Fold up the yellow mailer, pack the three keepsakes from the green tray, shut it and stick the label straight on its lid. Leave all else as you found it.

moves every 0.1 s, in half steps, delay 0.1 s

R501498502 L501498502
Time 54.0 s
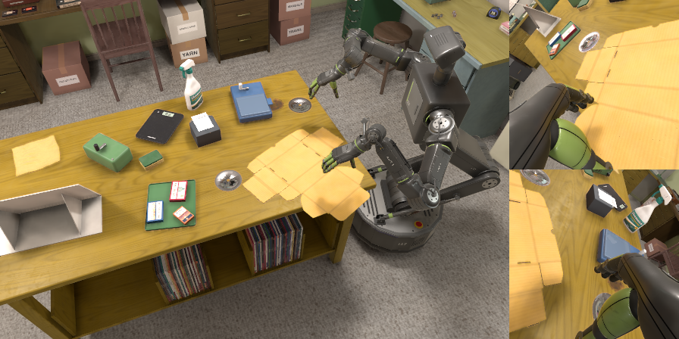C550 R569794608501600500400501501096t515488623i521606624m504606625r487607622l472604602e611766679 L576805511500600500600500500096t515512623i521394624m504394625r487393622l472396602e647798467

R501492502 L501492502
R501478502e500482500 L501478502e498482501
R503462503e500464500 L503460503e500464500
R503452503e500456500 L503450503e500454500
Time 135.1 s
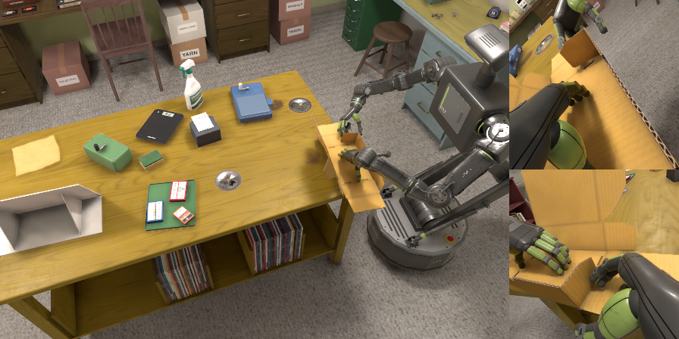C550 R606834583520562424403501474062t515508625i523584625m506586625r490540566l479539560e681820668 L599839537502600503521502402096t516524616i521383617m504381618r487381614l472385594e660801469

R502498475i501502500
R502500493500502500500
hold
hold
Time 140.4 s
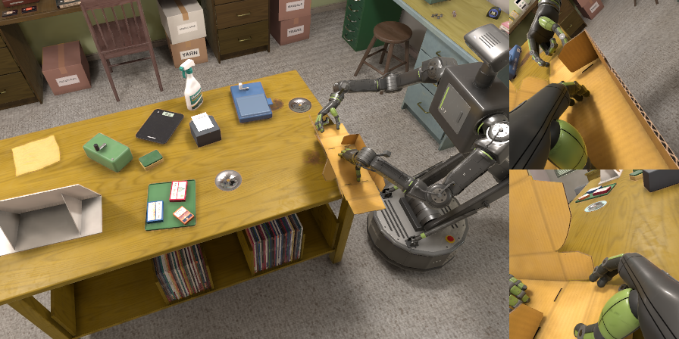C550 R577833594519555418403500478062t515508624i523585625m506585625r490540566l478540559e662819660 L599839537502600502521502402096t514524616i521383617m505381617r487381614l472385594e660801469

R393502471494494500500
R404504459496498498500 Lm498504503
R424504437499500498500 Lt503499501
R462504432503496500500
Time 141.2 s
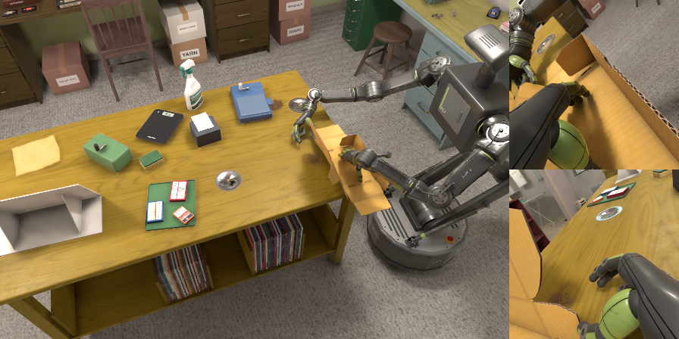C550 R553833578531550419406500465058t512513623i523585625m506585625r490540566l478540559e634810635 L599838536501600503522503402096t523526616i521383617m503385619r487381614l472385594e661801468

R564514479502468499500t502494501 Lt492496501
R560514466502472499500 Lt490496501m501497501
R553510457500486500500t499502501 Lt490497501m502498501
R544506453500502500500t499504500 Lt490497501
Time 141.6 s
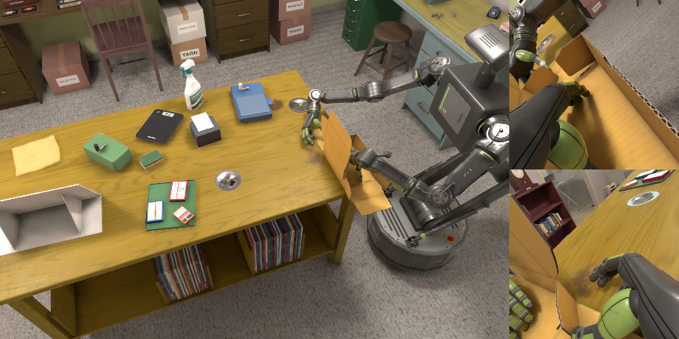C550 R566833575549550428417500444067t517503624i523585625m506585625r490540566l478540559e635811635 L599839536502600503522503403096t520524616i521383617m502383618r487381614l472385594e661801468

R530504455500518500500t498506500 Lt491498501m503500502
R518502466500522500500t498508500 Lt491498501
R507500483500514500500t498509500 Lm504501502
Rt499507500 Lm504502502
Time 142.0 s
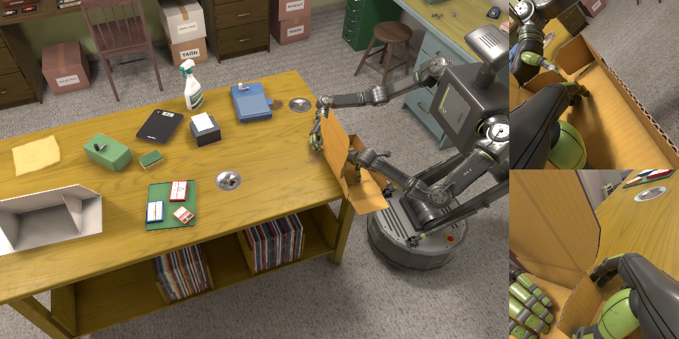C550 R573834566543550425413500451066t516505624i523585625m506585625r490540566l478540559e643819637 L599839537502600502523502403096t514523616i521383617m502380618r487381614l472385594e660801468

Rt498506500 Lm505503502
Lt497498501
Lm505504502
R503498500498502501500t500511500i500489500m500489500
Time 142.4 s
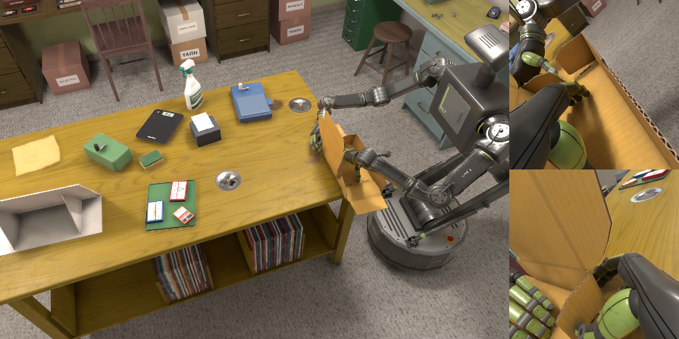C550 R573834566541550424412501453061t515509624i523585625m506585625r490540566l478540559e644820637 L599839537502600502523502403096t513524616i521383617m503380618r487381614l472385594e660801468

R504498499498504501500t500512500i500488500m500488500 Lt498498501m505505502
R506498498500508500500t500511500i500488500m500488500
R507498496500508500500t500510500i500501500m500488500 Lt499498501m504505502
R507500496500508500500t500510500m500490500 Lm503505502
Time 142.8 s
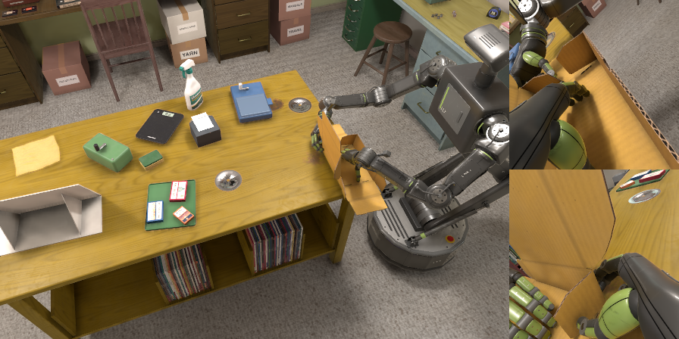C550 R573834566538550422410500456041t515518625i524575626m506573625r490540566l478540559e647821639 L599839537502600502522502403096t513524616i521383617m505380618r487381614l472385594e660801468

R506500495500508500500t500512500m500501500 Lt500498501m502506502
R509498495500508500500t501508498i500493499m500497498r500500499
R509500495500508500500t502516495i499487498m500491496r500500497l501500498 Lt500497501m500506503
R508500493500510500500t502522491i499483497m500484494 Lt500497501
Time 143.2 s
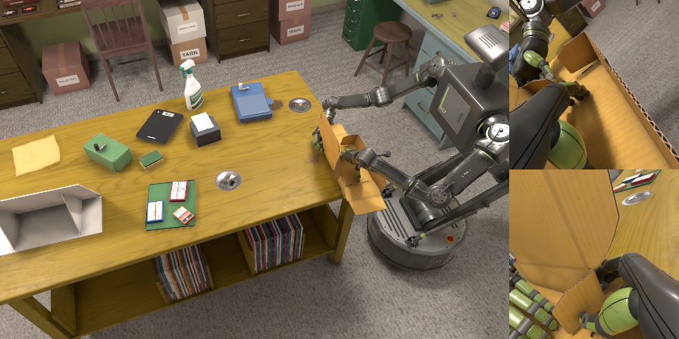C550 R574834565534550420408500461035t515525625i524577625m506571625r490540566l478540559e649823640 L599839537502600502522502402096t513525616i521383617m507381617r487381614l472385594e660801469

R509498492500512500500t501520493r500500497l501500497e517506514 Lt500497501
R509498492500512500500t501517495i499487498m499486496r500500497 Lt501497501
R509498492500512500500t501511497i499491498m499487497l500500498
R508498491500512500500t501511496i499492498m499488497r500500497l500500498 Lm495507504
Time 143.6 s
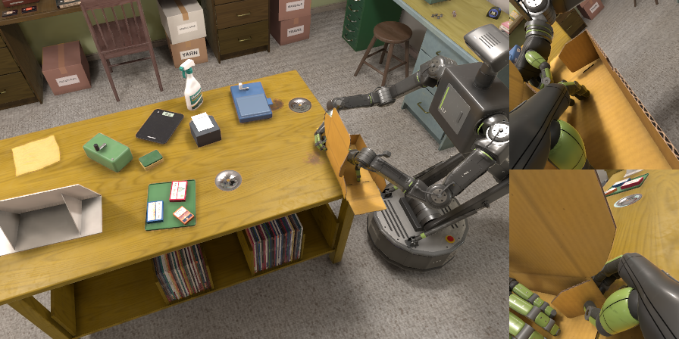C550 R575834564526550418405500470008t516539620i523562623m506561622r490540562l479540556e653824642 L599839537502600502521502402096t514524616i521383617m509380617r487381614l472385594e660801469

R506498489500508500500t501508497i500495499m500490498l500500498
R504498486499506498500t500505499i500499501m500495501r500501497l500501498 Lm493508504
R502498485499506498500t500501500i501502501m500498501l500501498 Lm495508504
R504498486t500498501i501504502m500499501r500501498l500501498 Lt500497502m495507504
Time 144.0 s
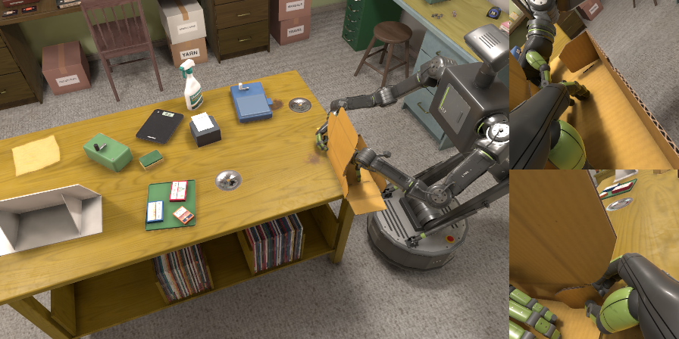C550 R575834563519550416403500477002t515540621i523557623m506558623r490540559l479540554e655826642 L600839537502600503520502402096t515524616i522383617m508381618r487381614l472385594e660801469

R505500488t500495502i501505502m501500501r500501498l500501498 Lm494507503
Rt500493502i500503501
Rt501495501i500502500m500500501r499502500l500500501 Lt498496502m493507503
Rt501494501i500502500m500504501r500499510l501498508 Lm494506503
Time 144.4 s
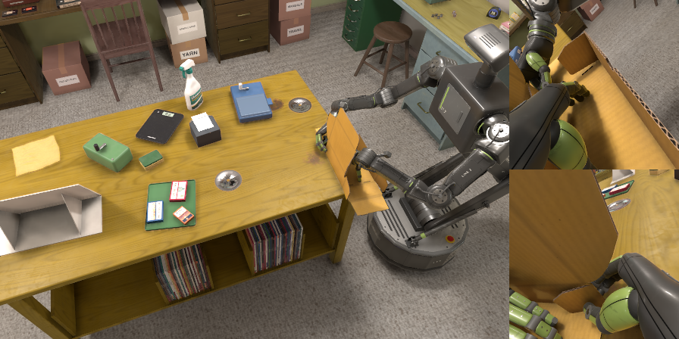C550 R574834562518550415402500479010t514536623i524562625m506560624r490541557l478541551e655826642 L600839537502600503520503402096t517525616i521383617m506383618r487381614l472385594e660801468

R505500493t500487501i500511501m500514501 Lt497495502m494506503
R507500496499496498500t500476501i500522501m500526500
R505500503500494500500t500473500i500525500m500533498l500500502 Lm497506503
R498500513500494500500t500481500m500522499 Lt498495502
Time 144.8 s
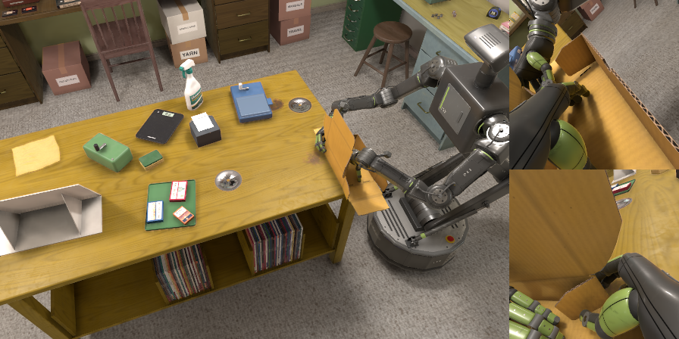C550 R575834562519550415402500478037t515522624i524573626m506574625r490540566l479539559e655826642 L600839537502600503520503402096t516525616i521383617m501382618r487381614l472385594e660801469

R495500518500494500500m500506500
R494500524m500497501 Lt498495502m500507503
R490498528500496500500m500496501
R485498529 Lm501507502
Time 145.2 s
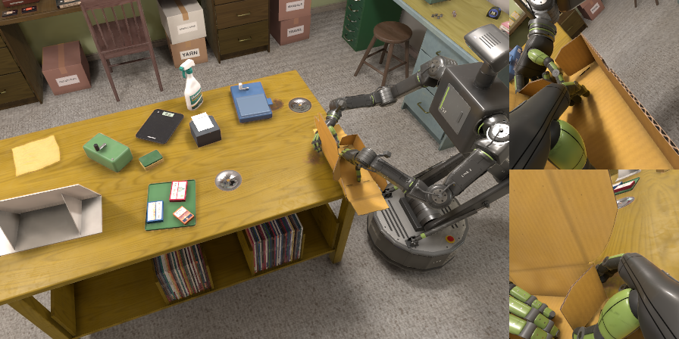C550 R575834565522550416403500474074t515503624i524590625m506593625r490540566l479539560e654825643 L599839537502600503521503402096t515524616i521383617m501381618r487381614l472385594e660801469

R482498534500498500500m500499500
R484498549502498499500 Lm502507502
R486494560501498502500 Lt499495502
R494492563502498506500 L506518495495504497500m502508503
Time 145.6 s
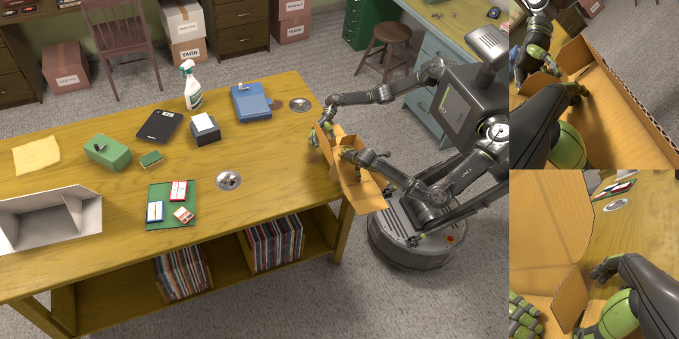C550 R571834574524550417404500472073t515503624i524590625m506591625r490540566l479539560e653822646 L599839537502600503521502402096t515524616i521383617m502381617r487381614l472385594e660801469

R507492557503496513500 Lm502508504
R527492546504492523500 L508518493497506497500t498495502m503508504
R542492535506490532500 L510518494497508497500m504509504
R546492534506490534500 L510518494495508497500t497495502
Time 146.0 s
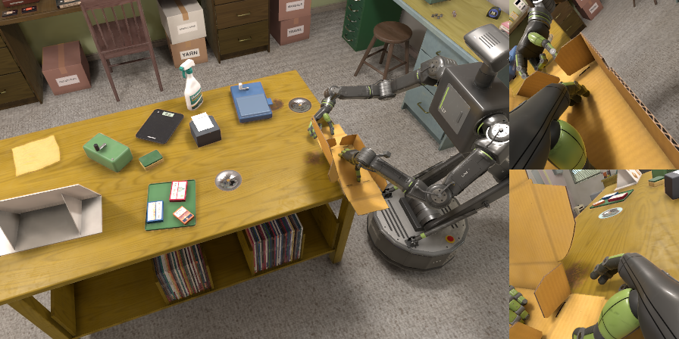C550 R572833586522554419405491469073t515503624i524590625m506591625r490540566l479539560e656821652 L599839537501600503519502402096t516524616i521383617m502381618r487381614l472385594e660801469

R545494533505490536500 L509518492495508497500
R543496534506490534500 L509518492496510495500m503510504
R543496534506490534500 Lm504510504
R543496534506488534500 L506518492495506497500
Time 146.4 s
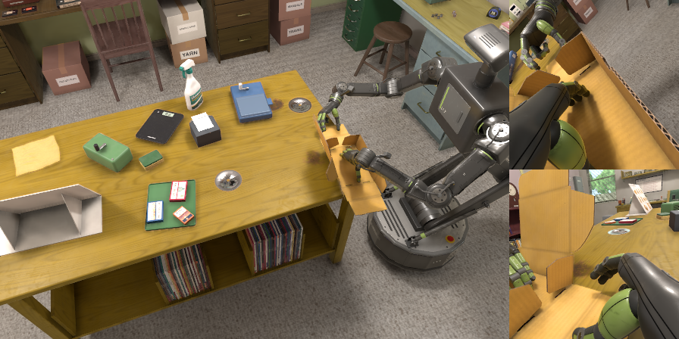C550 R582832594512562423414468461073t515503624i524590625m506591625r490540566l479539560e667824658 L600839536502600502515502401096t516524616i521383617m503380618r487381614l472385594e660800469

R543500534505488533500 Lm503511504
R542502535505490533500 Lt497496502
R540502534506490534500
R542502535507488536500 Lt496496502m502512504
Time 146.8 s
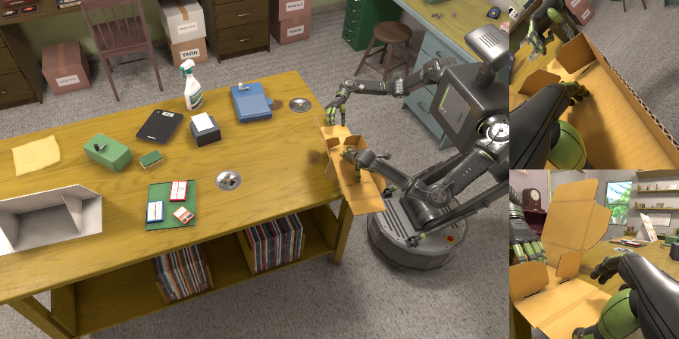C550 R590832603501566425428449453072t515504624i524590625m506591625r490540566l479539560e678826660 L600839536502600502513502401096t516524616i521383617m504380618r487381614l472385594e660800469

R540506534506488534500t499497500
R540510534508488533500t498494499
R537508534506490534500t499498500 Lm502513504
R537508534506490534500 Lt497496502
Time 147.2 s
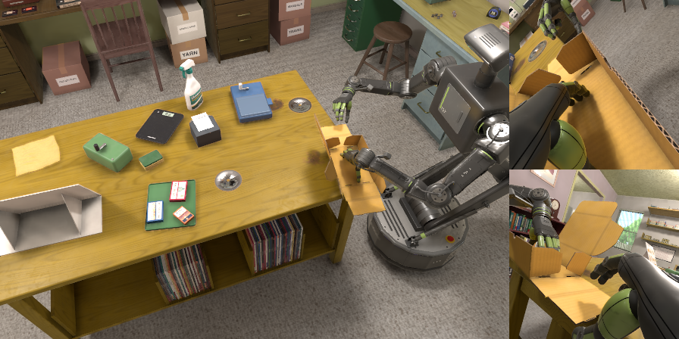C550 R599833611489569428448434445073t515503624i524590625m506591625r490540566l479539560e687828660 L600839536502600502513502401096t515524616i521383617m505380618r487381614l472385594e660800469

R535508531505490530500
R527506525505490524500t500501500 Lt498496502m501513504
R516506515503494516500 L505518493
R507502508 Lm501513504
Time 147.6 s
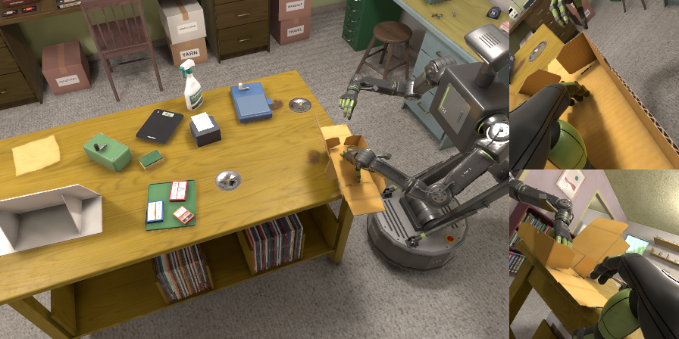C550 R606834618478567429469426440074t515502624i524590625m506591625r490540566l479539560e693829659 L600839536502600502513502401096t515524616i521383617m505381618r487381614l472385594e660800469

R502500499501498502500
hold
Lm501514505
hold
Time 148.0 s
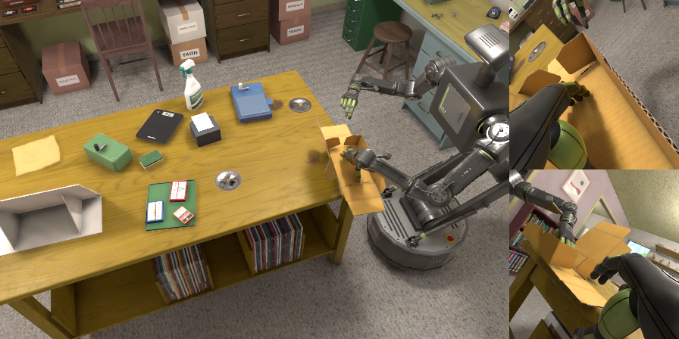C550 R607835619477567429472426439073t515503624i524590625m506591625r490540566l479539560e693829659 L600839536502600502513502401096t515524616i521383617m504381618r487381614l472385594e660800469

hold
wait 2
R520526511494506505500 Lm501514504
R542554524485510510500
R545574522482512513500
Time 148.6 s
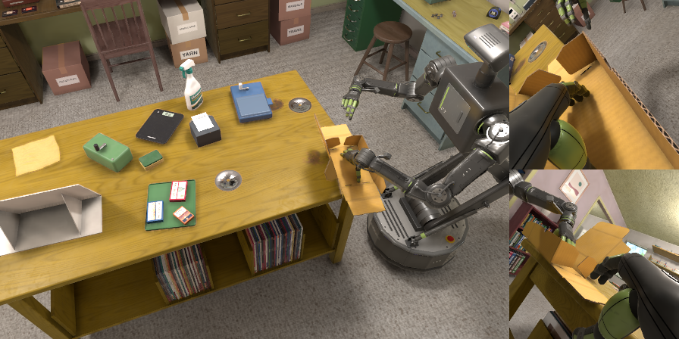C550 R611840622472562427473422444073t515503624i524590625m506591625r490540566l479539560e699831655 L600839536502600503513502401096t515524616i521383617m504381618r487381614l472385594e660800469

R533580511483512514500
R519588497482512513500e507522454
R501582483484510512500
R482552470 Lm501514504
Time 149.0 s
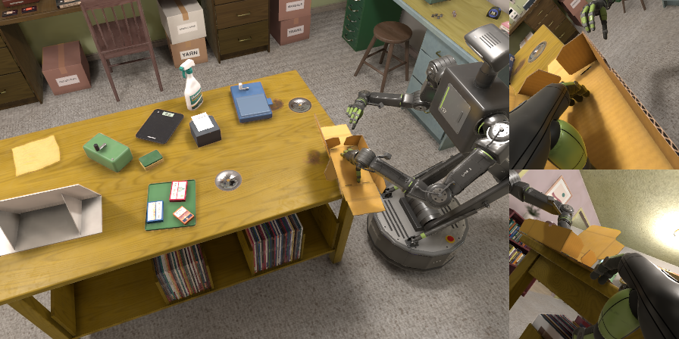C550 R615858622459548422477412458073t515503624i524590625m506591625r490540566l479539560e702836645 L601839536502600502513502401096t515524616i521383617m504381618r487381614l472385594e660800469

R469516461498502501500
R463498458
R462498459 Lm501514504
R462498459
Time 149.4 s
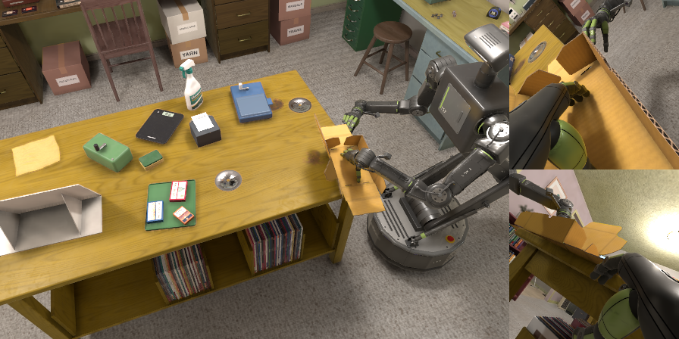C550 R609860615458547422477412459073t515503624i524590625m506591625r490540566l479539560e697838641 L601839536502600503512502401096t515525616i521383617m504382618r487381614l472385594e660800469

R464492462
R476462479504492499500
R490428498509484498500
R495418504517480498500 Lt499495501
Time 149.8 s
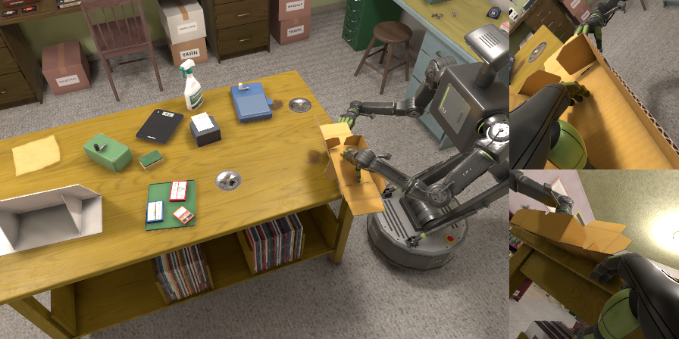C550 R603852609463550421479413455073t515503624i524590625m506591625r490540566l479539560e692838641 L600839536502600503512502401096t515525616i521383617m504382618r487381614l472385594e660800469

R494422500523478502500e479476558
R489422491525478505500 Lt499496502
R486424478528478508500 Lt500496502
R487426466525480510500
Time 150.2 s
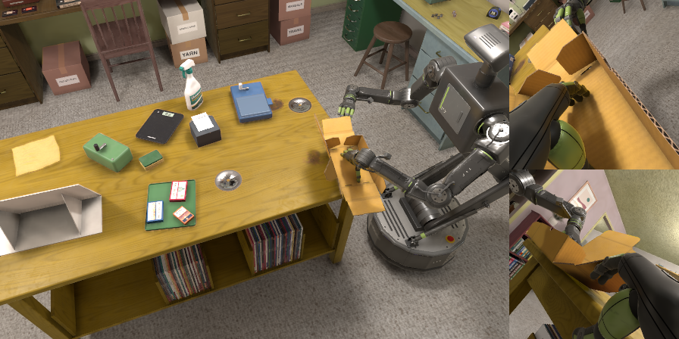C550 R601836607474563427491423437073t515503624i524590625m506590625r490540566l479539560e685832652 L600839536502600503512502401096t515524616i521383617m504382618r487381614l472385594e660801469

R487430458522484510500 Lt499496502
R492438448519486510500
R497446442514490509500
R503460442508494506500
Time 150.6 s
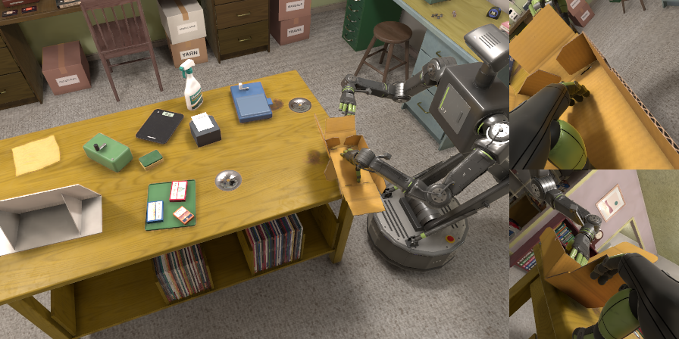C550 R600823597477571434503433426072t515503624i524590625m506590625r490540566l479539560e675829655 L600839536502600503512502401096t515524616i521383617m504382618r487381614l472385594e660801469

R505474445504496505500m500501501
R508482448504498505500
R504484459505500503500
R492480512512498495500i500502500m500500499
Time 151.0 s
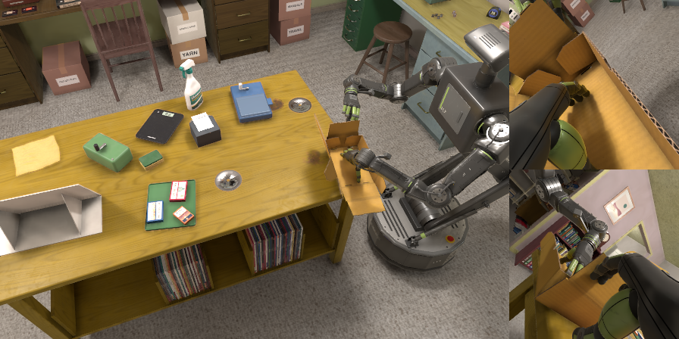C550 R601819588476573436507436424072t515503624i523589625m506591626r490540566l479539560e673829653 L600839536502600503512502401096t515524616i521383617m504382618r487381614l472385594e660801469

R480474568519496486500m500500499
R475470596522496483500
R477472589521496484500
R485482553514498488500
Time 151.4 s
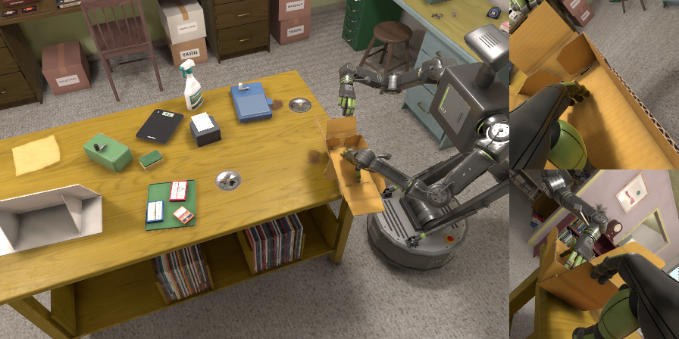C550 R596814605486584448503448415073t515503624i523591625m506591625r490540566l479539560e664817663 L600839536502600503512502401096t515525616i521383617m504382618r487381614l472385594e660801469

R495494515 Lt499495502m500514505
R500500500
R500498500501500502500
Rt500506500i500493500m500494500 L505512493
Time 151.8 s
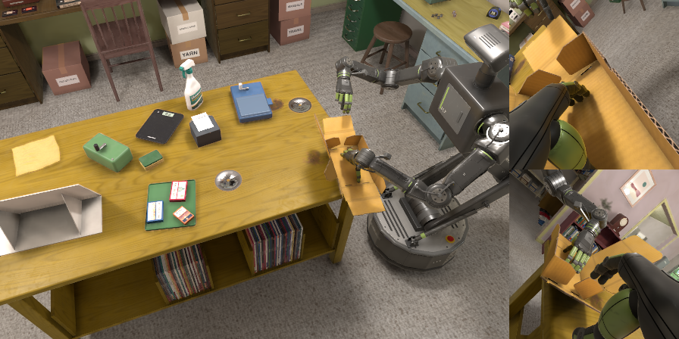C550 R596813607488586450502450414073t515503624i523591625m506591625r490540566l479539560e662815664 L600839536502600503512503401096t515524616i521383617m504382618r487381614l472385594e660801469

R500498497t500512500i500487500m500488500 L507478486
R500496494t500512500i500487500m500488500 L507438478496500495500m500514504
R501486486503500500500t500511500i500488500m500488500 L510408472502492496500t500501500m500501500e496456469
R503474473507498499500t500510500i500488500m500488500 L521404466506484492500t501503499m500490497
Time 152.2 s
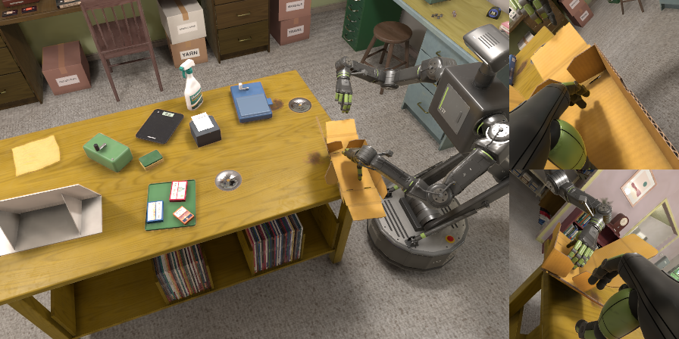C550 R595812606488586451502451413047t515515624i523577625m506578625r490540566l479539560e661815664 L602827532504600502514502401096t514520618i521383617m504395622r487381614l472385594e659795465

R505464454511498498500t500509500i500489500m500488500 L536418453512478487500t501504498m500488496
R504460435516498497500t500510500i500489500m500488500 L549434441515474484500m500491497
R504464425516498497500t500510500i500490500m500490500 L561454430517472483500
R505472424516498497500t500510500i500495500m500495500 L566470427518472484500
